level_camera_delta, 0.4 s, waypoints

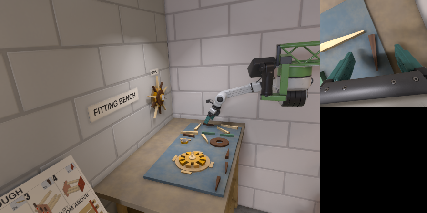R 348 611 1565, -36 88 30, 64 0 77, 90. Base. Camera 679, -3 28 96, 100 9 0

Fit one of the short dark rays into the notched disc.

R500502499500500500446 B500500500
